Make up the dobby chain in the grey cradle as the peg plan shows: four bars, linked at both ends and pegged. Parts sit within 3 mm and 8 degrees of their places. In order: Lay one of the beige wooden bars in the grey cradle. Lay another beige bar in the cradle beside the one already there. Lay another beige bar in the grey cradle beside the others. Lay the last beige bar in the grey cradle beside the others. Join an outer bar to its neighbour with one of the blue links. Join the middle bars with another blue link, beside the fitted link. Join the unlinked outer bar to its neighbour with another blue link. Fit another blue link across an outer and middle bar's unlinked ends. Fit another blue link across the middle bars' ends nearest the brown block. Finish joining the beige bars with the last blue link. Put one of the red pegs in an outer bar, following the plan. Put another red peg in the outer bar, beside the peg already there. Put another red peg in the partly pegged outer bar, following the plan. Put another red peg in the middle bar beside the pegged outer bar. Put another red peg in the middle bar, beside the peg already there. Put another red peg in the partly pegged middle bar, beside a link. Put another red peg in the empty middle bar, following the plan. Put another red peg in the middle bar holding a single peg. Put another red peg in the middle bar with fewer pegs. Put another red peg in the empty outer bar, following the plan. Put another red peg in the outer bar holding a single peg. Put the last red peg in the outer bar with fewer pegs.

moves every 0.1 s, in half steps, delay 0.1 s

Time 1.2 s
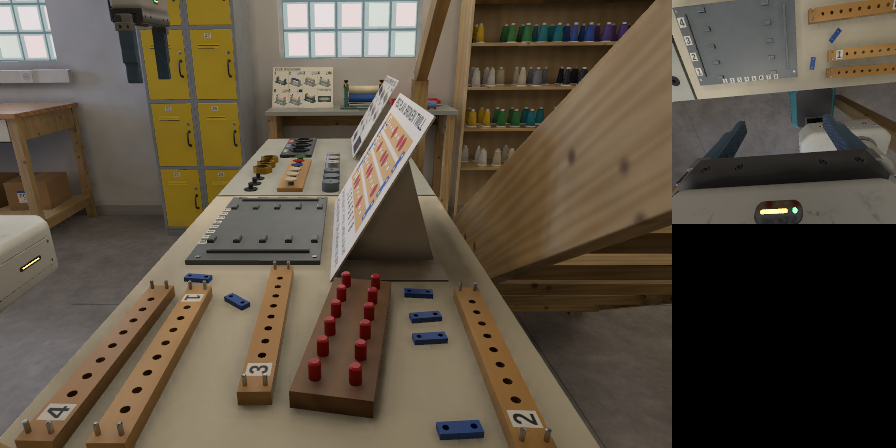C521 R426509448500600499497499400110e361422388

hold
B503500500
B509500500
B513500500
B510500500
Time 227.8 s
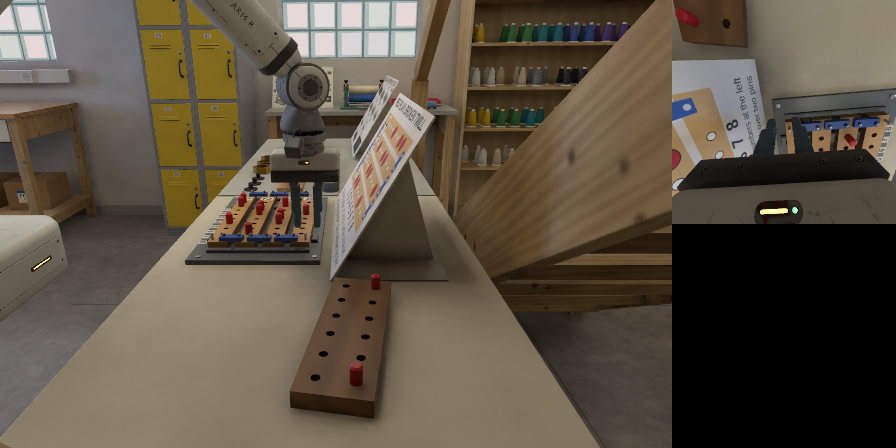C521 R489570434500600501400500503022e424450410

R508500393
R508498393
R509500392
R512500391
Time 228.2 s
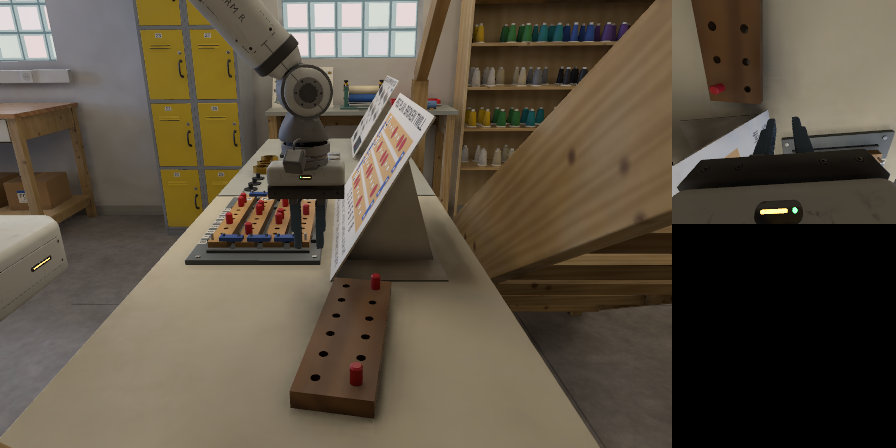C521 R491570412500600501400500503022e424447398

R512500391
R516498392
R518498393
R522500394
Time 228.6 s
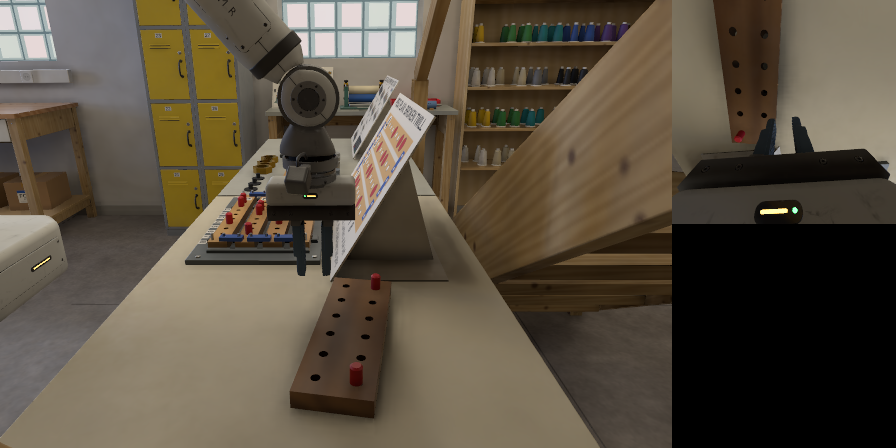C521 R494570389500600501400500503022e426447387

R525500394
R530500395
R533500397
R532502401
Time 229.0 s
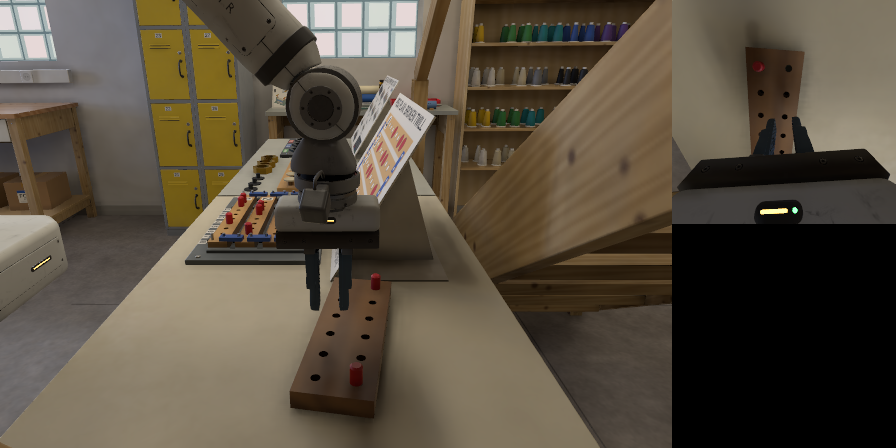C521 R499570366500600501400500503022e429450376

R528504413
R522506431
R515510461498500499500
R506514485
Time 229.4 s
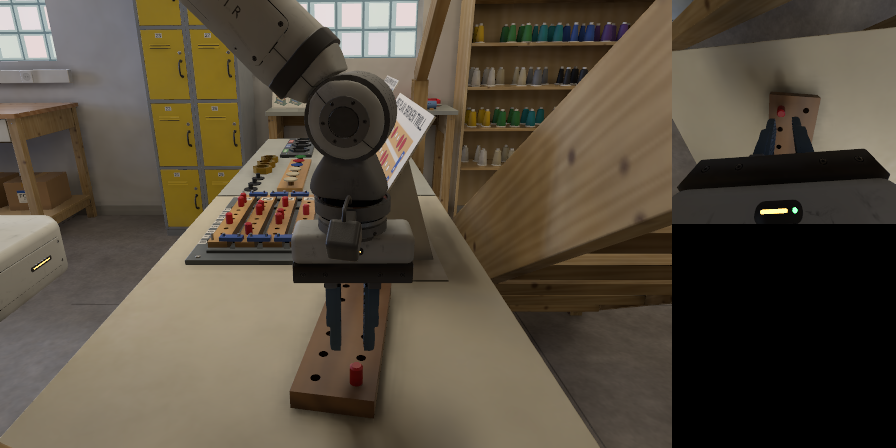C521 R505571350500600501400500503022e432455367

R501510498
R500506500
hold
hold
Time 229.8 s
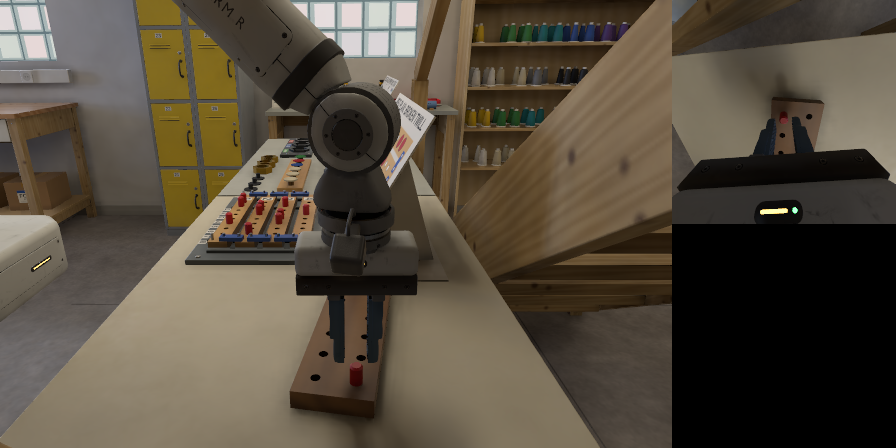C521 R505573349500600500400500503022e434456366

hold
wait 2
R500514500
R500528500
R500534500
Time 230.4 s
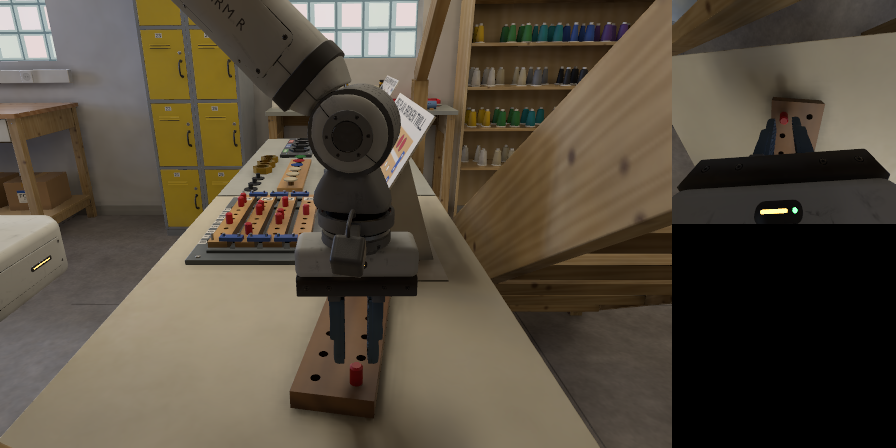C521 R505574349500600500400500503022e434457365

R500528500
R500516500
R500506500
hold
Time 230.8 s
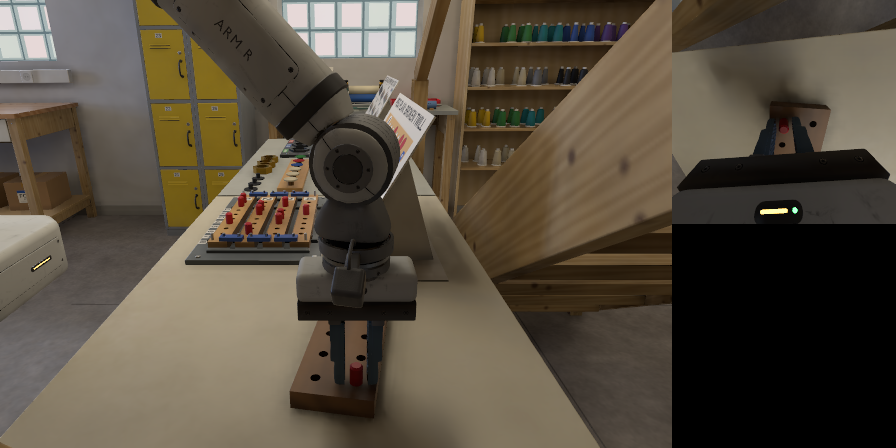C521 R505580349500600500400500503022e437460365

R497498500500500500478
hold
R500500500
hold
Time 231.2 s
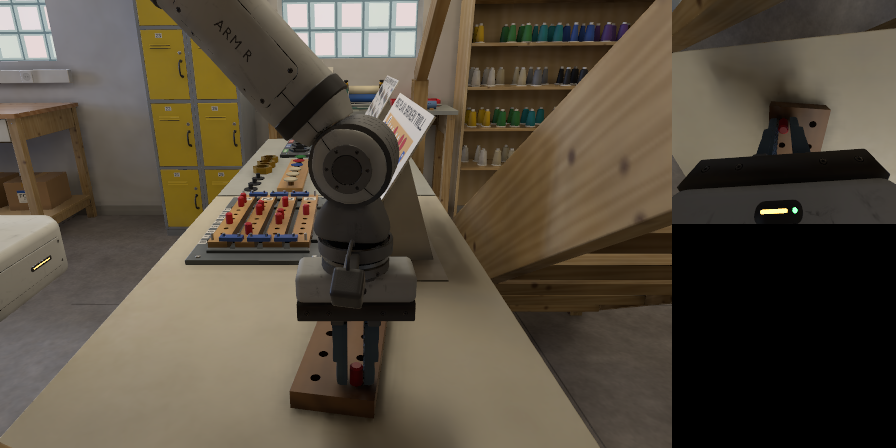C521 R505580349500600500400500503014e437460365

hold
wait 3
R500476500
R498448506
R493430532
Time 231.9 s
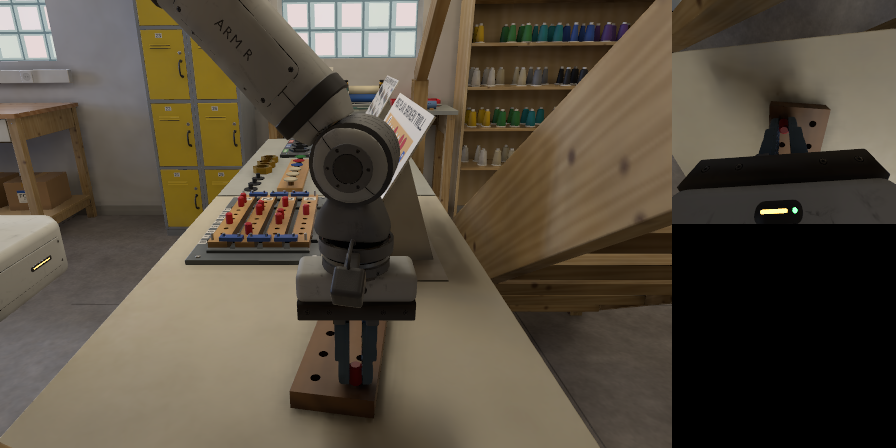C521 R505579349500600500400500503012e436459365

R487432563
R484454591
R479476604
R478492612
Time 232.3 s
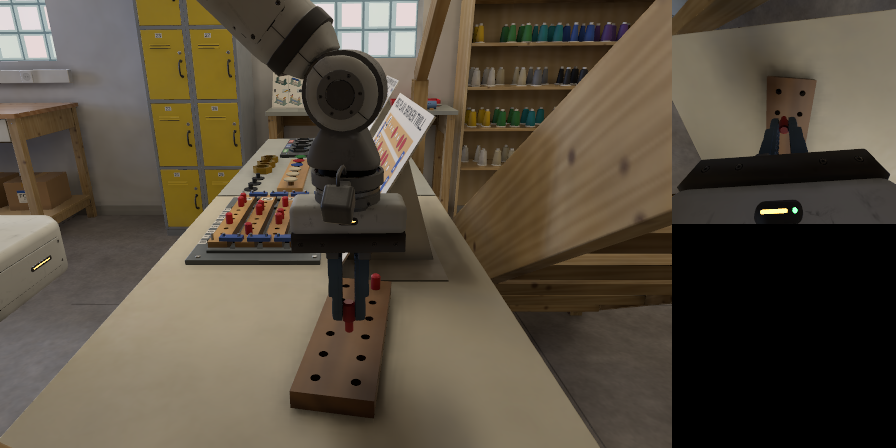C521 R503566361500600500400500503012e429451372

R479498614
R479500614
R478500612
R478500612
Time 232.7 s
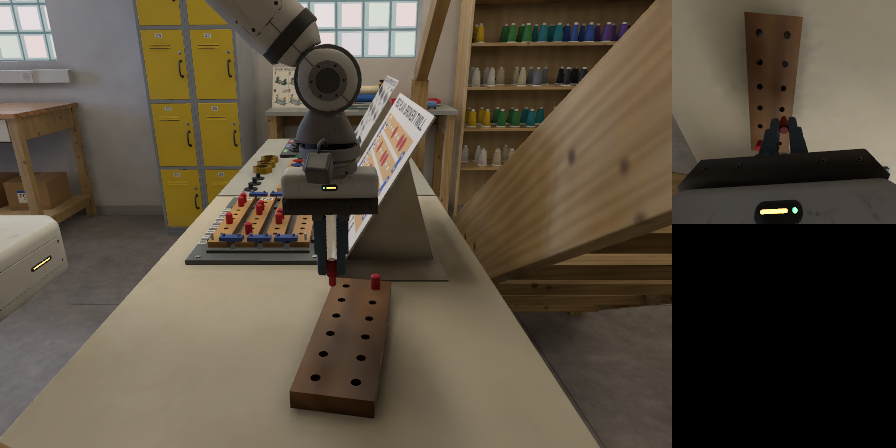C521 R499565384500600500400500503012e426447384

R477500613
R479500614
R480498613
R478500612
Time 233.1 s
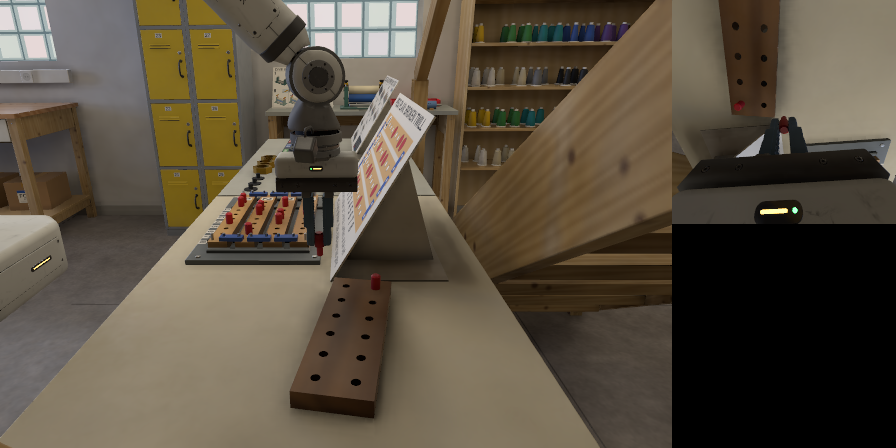C521 R494565408500600500400500503012e424446395

R478500612
R477500613
R477500613
R478502612
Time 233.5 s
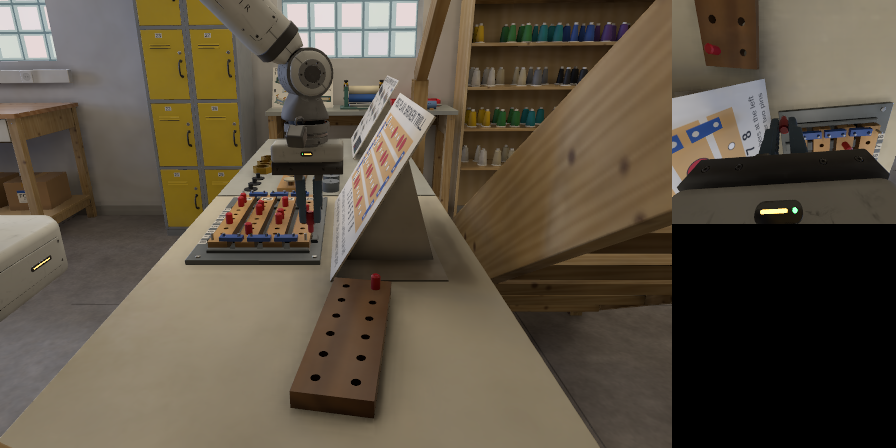C521 R490565432500600500400500503012e422447407

R480508610
R482520594
R486530572
R494532538
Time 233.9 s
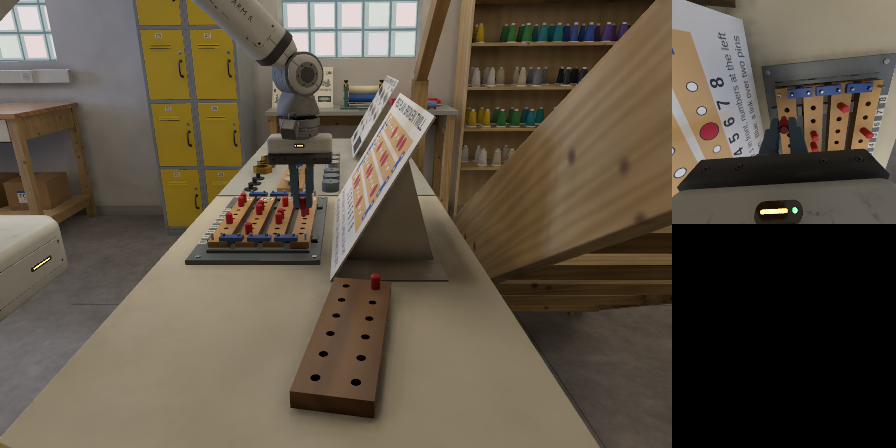C521 R485567454500600499400500503012e421451418

R498526513
R500516500
R498508499
hold
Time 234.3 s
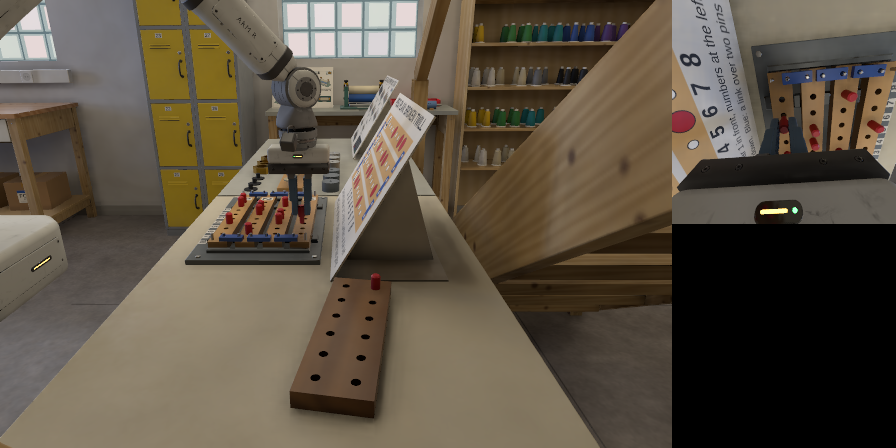C521 R485573459500600500400500503012e423455422

hold
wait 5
R500502500
R503506500
R503510500
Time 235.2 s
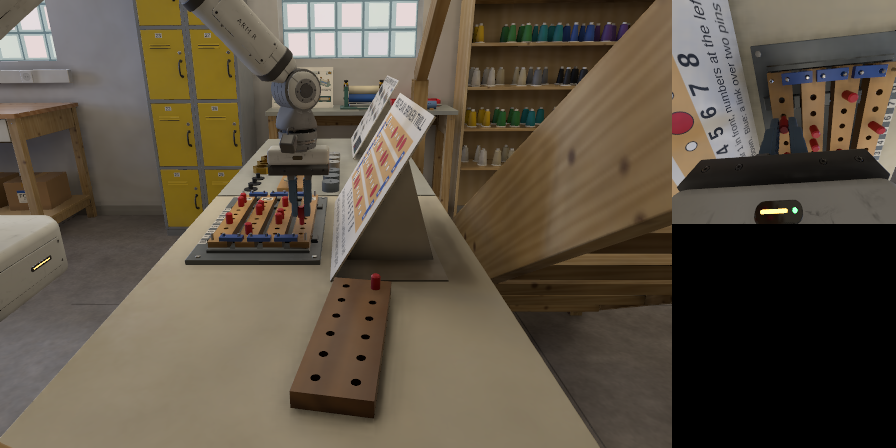C521 R484573459500600500400500503012e423455422

R502512501
R500512500
R500510500
R500510500
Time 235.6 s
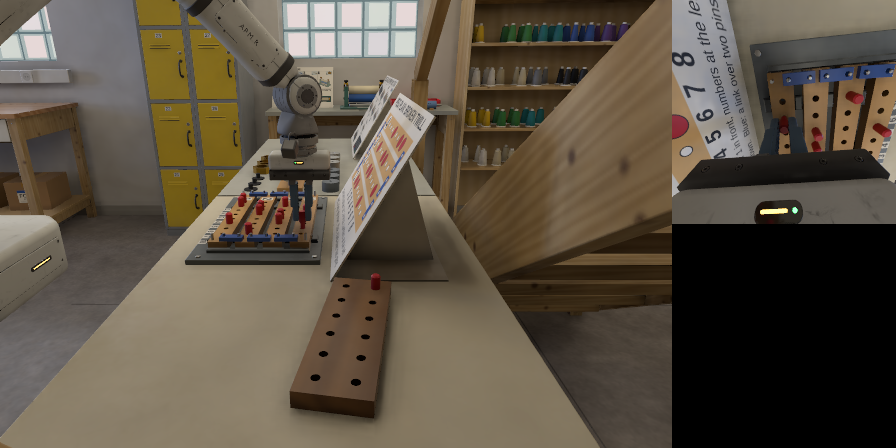C521 R485575459500600500400500503012e424456422

R500512500
R500512500
R498512499
R500508500
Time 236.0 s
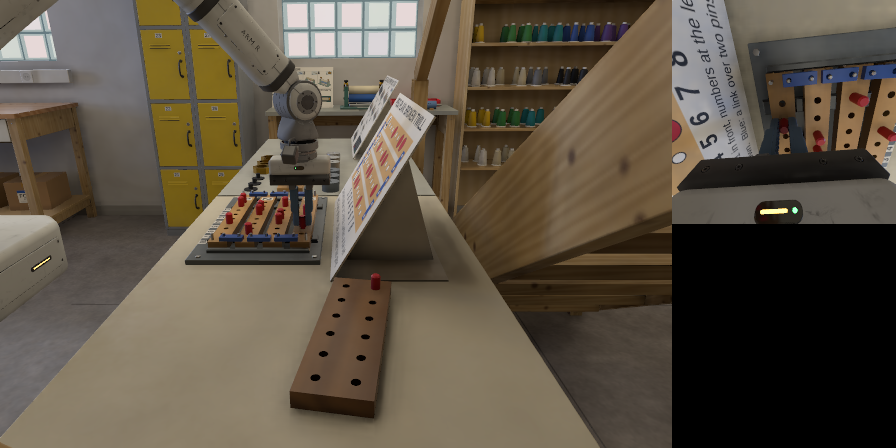C521 R485578459500600500400500503012e425457423

hold
hold
R500500500
hold
hold
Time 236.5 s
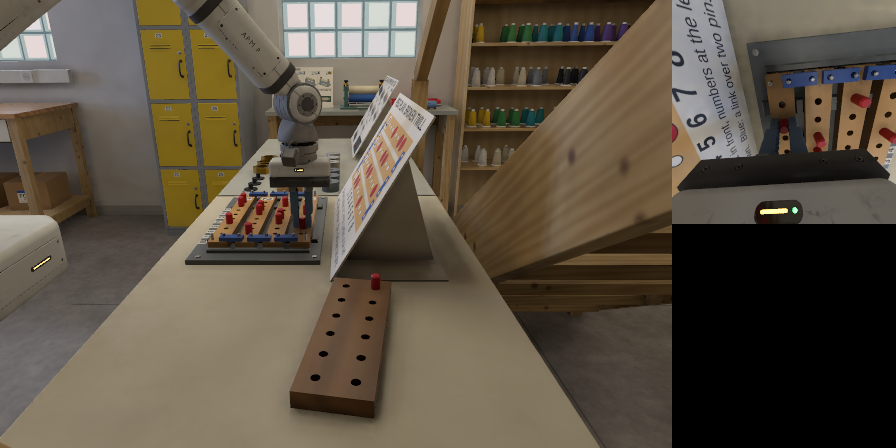C521 R485579459500600500400500503012e425458423

hold
R500500500500500500514
R500502500500500500509
hold
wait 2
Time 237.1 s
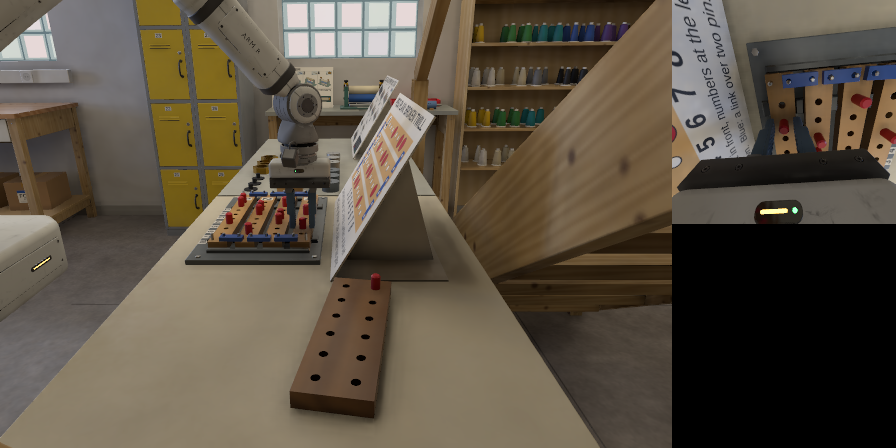C521 R485579459500600500400500503025e425458423

hold
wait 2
R500476497
R501454486
R505454451500496500500
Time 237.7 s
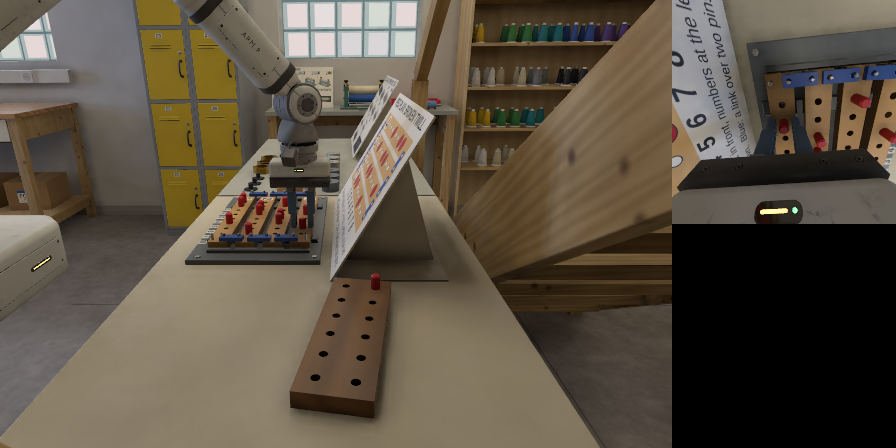C521 R485578459500600500400500503021e425457423

R511470416500492500503
R514486395500490500500
R515494391500490500500
R513498390499490502500
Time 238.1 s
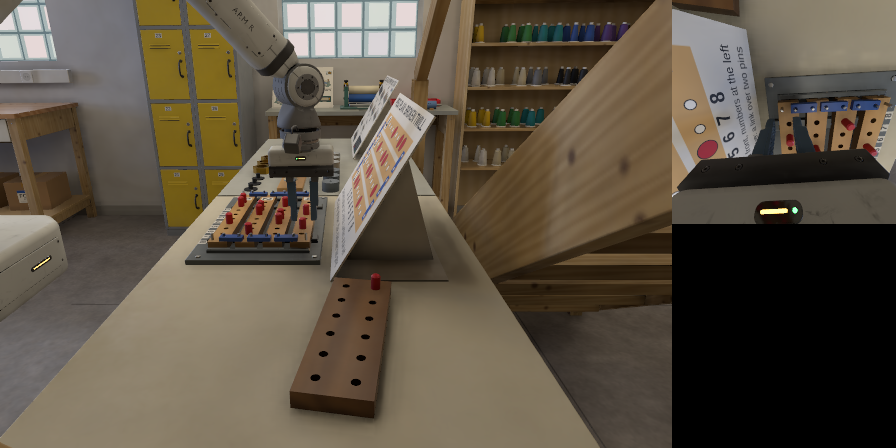C521 R487570444500600500400500498024e423450413

R514500388499490502500
R517500388498490499500
R520500390498490499500
R530500395498490499500
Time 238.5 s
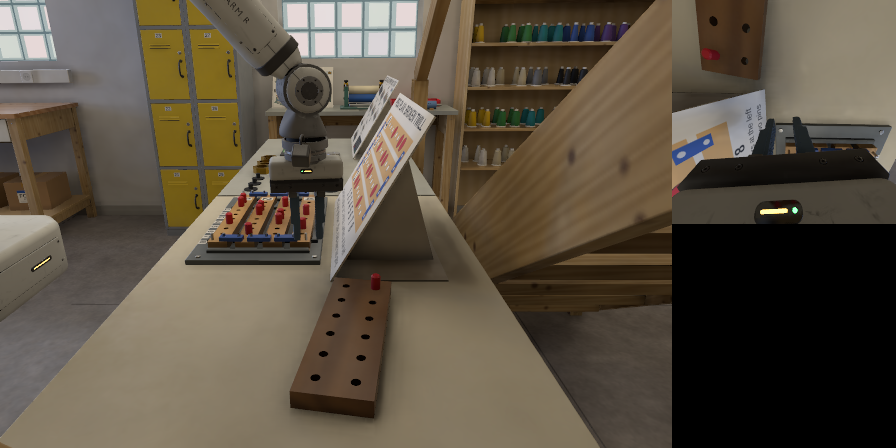C521 R490570421500600501400500491024e424448402

R544500403500488500500
R569500429499488502500
R587500461497488500500
R590504490498490499500
